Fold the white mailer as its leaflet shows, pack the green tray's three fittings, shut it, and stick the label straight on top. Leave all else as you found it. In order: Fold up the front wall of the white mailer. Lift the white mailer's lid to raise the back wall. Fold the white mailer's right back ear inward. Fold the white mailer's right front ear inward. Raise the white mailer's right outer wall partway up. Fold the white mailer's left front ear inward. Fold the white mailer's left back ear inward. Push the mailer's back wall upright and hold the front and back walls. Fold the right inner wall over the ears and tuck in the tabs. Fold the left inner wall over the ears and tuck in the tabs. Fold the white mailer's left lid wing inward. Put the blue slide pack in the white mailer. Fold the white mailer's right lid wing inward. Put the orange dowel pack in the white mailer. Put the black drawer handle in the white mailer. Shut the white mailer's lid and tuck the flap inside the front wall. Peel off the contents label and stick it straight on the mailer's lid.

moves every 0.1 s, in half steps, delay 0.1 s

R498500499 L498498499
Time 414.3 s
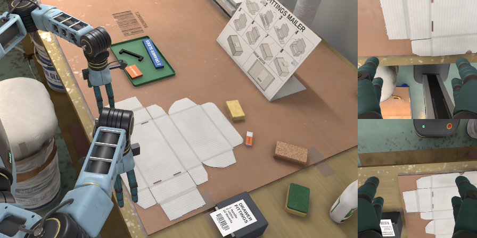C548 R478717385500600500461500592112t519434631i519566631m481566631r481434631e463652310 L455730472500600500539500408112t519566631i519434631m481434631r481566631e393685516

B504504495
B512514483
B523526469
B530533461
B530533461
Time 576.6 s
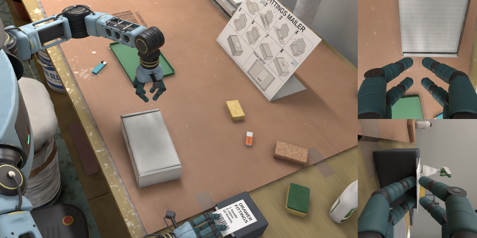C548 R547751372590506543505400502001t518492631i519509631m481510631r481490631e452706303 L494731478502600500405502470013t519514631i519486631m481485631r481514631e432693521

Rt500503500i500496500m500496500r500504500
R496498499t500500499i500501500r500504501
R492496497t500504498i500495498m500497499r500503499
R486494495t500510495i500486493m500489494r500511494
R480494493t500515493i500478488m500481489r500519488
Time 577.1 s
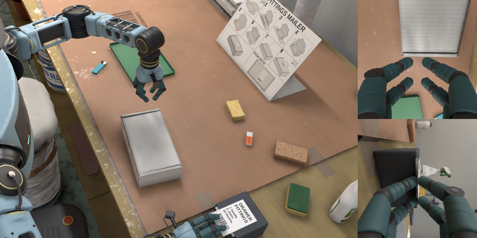C548 R546751371590506543505400502000t518494631i519508631m481508631r481493632e452705302 L494731478502600500405502470013t519514631i519486631m481485631r481514631e432693521

R468490486t500515492i500477487m500479488r500521487
R462482487
R459454504i500477487r500519489
R457430527m500481489
R450428560t500513493
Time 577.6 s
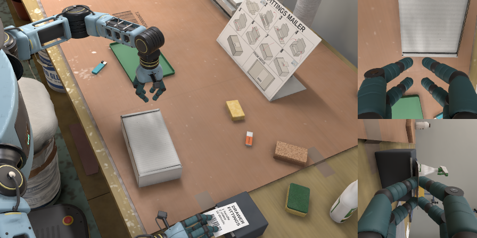C548 R540747370590506543505400502000t518496630i519507631m481506630r481495630e448702299 L494731478502600500405502470013t519514631i519486631m481485631r481514631e432693521

R441444585
R436466602
R432482609
R430490610e545540537
R430492610
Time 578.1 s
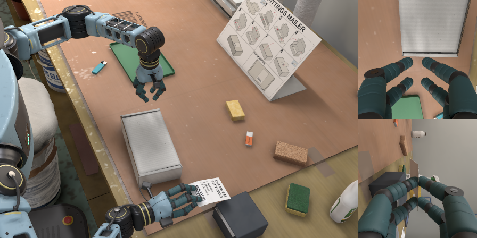C548 R526737391590506543505400502000t518496630i519507631m481506630r481495630e451704301 L494731478502600500405502470013t519514631i519486631m481485631r481514631e432693521

R430490610499500504500
R430488610497504510500 L499500494
R428486609494506518500 L510502470
R428484609492508521500e564556604 L523504440
R426484607490510523500e564556621 L533506417
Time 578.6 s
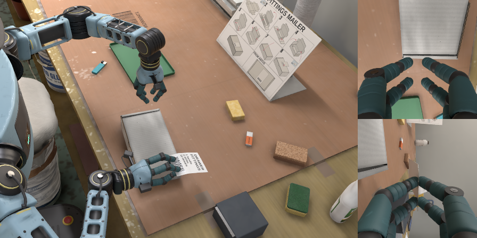C548 R513735412591512540512401504000t518496630i519507631m481506630r481495630e460713312 L495731476502600500405502470013t519514631i519486631m481485631r481514631e433693520

R423484605492510521500e556556638 L536506407
R415488599492512521500e542556650 L534508405
R411492591492512521500e527550650 L531506409
R416496575491510518500 L526504422
R432498554494508515500 L521502438
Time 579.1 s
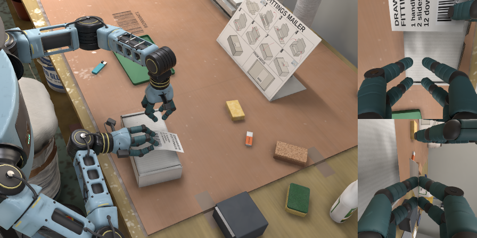C548 R496733432590529531528404509000t518496630i519507631m481506630r481495630e471725340 L503733457501600500405501470013t519514631i519486631m481485631r481514631e444693506

R457498530 L513502462
hold
R492498504
hold
hold
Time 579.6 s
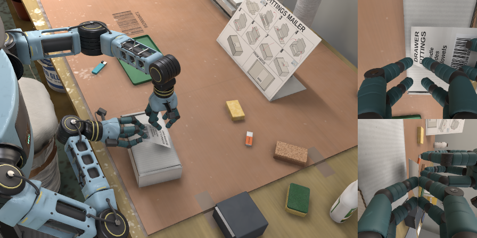C548 R489733438590534528533406510000t518496630i519507631m481506630r481495630e470729354 L505733450502600500405502470013t519514631i519486631m481485631r481514631e447692499

Rt500513494i500477486
R498500499
hold
R500502497
R500502497
hold
